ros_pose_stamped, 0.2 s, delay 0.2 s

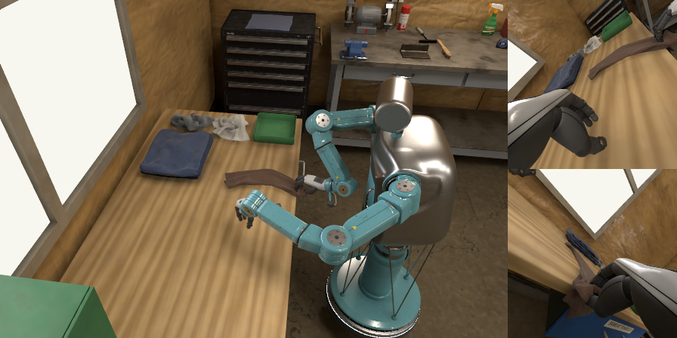R 425 -44 824, 47 -22 -85, 77 -36 52, 1, tips 17 49 117, 21 64 124, 4 65 123. L 619 240 903, 0 0 -100, -57 82 0, 31, tips 15 -24 124, 21 -70 125, 4 -70 125. Base. Camera 444 1212 1979, 11 -76 -64, -99 -15 1
right_pose: {position: {x: 0.4249, y: -0.0435, z: 0.8242}, orientation: {x: 0.811, y: 0.518, z: 0.145, w: 0.228}}
right_gripper: {position: 0.0008}
right_thumb: {thumb_x: 0.0172, thumb_y: 0.0489, thumb_z: 0.1172}
right_index: {index_x: 0.0206, index_y: 0.0640, index_z: 0.1235}
right_middle: {middle_x: 0.0043, middle_y: 0.0654, middle_z: 0.1229}
left_pose: {position: {x: 0.6186, y: 0.2399, z: 0.9027}, orientation: {x: 0.301, y: -0.954, z: 0.000, w: 0.001}}
left_gripper: {position: 0.0311}
left_thumb: {thumb_x: 0.0147, thumb_y: -0.0239, thumb_z: 0.1242}
left_index: {index_x: 0.0208, index_y: -0.0699, index_z: 0.1253}
left_middle: {middle_x: 0.0037, middle_y: -0.0701, middle_z: 0.1251}
base: {forward: 0.0000, left: 0.0000, turn_left: 0.000}

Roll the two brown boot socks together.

right_pose: {position: {x: 0.4241, y: -0.0432, z: 0.8193}, orientation: {x: 0.812, y: 0.520, z: 0.141, w: 0.223}}
right_gripper: {position: 0.0215}
right_thumb: {thumb_x: 0.0149, thumb_y: 0.0293, thumb_z: 0.1242}
right_index: {index_x: 0.0207, index_y: 0.0660, index_z: 0.1256}
right_middle: {middle_x: 0.0043, middle_y: 0.0665, middle_z: 0.1248}
left_pose: {position: {x: 0.6188, y: 0.2396, z: 0.9023}, orientation: {x: 0.301, y: -0.954, z: 0.000, w: 0.001}}
left_gripper: {position: 0.0313}
left_thumb: {thumb_x: 0.0149, thumb_y: -0.0237, thumb_z: 0.1242}
left_middle: {middle_x: 0.0038, middle_y: -0.0694, middle_z: 0.1251}
base: {forward: 0.0001, left: 0.0000, turn_left: 0.000}
